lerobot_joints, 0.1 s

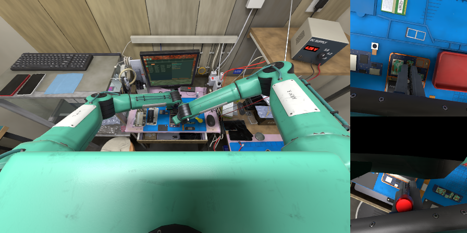R joints 79 19 -124 103 -131 50 -107, 489 -24 55, 23 15 -96, 54 -84 -1, 6. L joints 59 13 -95 76 51 -68 -108, 594 1 19, 20 0 -98, -1 -100 -1, 5. Torso joints 742. Base. Head 0 60. Camera 120 0 766, 50 0 -87, 0 -100 0
{"right_j1.pos": 78.7, "right_j2.pos": 18.5, "right_j3.pos": -124.5, "right_j4.pos": 103.0, "right_j5.pos": -130.7, "right_j6.pos": 50.2, "right_j7.pos": -107.1, "right_grip.pos": 6, "left_j1.pos": 59.3, "left_j2.pos": 12.8, "left_j3.pos": -95.5, "left_j4.pos": 75.8, "left_j5.pos": 51.0, "left_j6.pos": -68.3, "left_j7.pos": -107.6, "left_grip.pos": 4, "t1.pos": 741.9, "forward.pos": 0.0, "left.pos": 0.0, "turn_left.pos": 0.0, "pan.pos": -0.1, "tilt.pos": 60.1}

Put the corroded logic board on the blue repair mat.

{"right_j1.pos": 78.3, "right_j2.pos": 18.2, "right_j3.pos": -124.8, "right_j4.pos": 102.1, "right_j5.pos": -129.9, "right_j6.pos": 49.8, "right_j7.pos": -107.7, "right_grip.pos": 0, "left_j1.pos": 59.4, "left_j2.pos": 12.8, "left_j3.pos": -95.5, "left_j4.pos": 75.9, "left_j5.pos": 51.2, "left_j6.pos": -68.5, "left_j7.pos": -107.7, "left_grip.pos": 8, "t1.pos": 740.8, "forward.pos": 0.0, "left.pos": -0.1, "turn_left.pos": 0.0, "pan.pos": -0.1, "tilt.pos": 60.1}
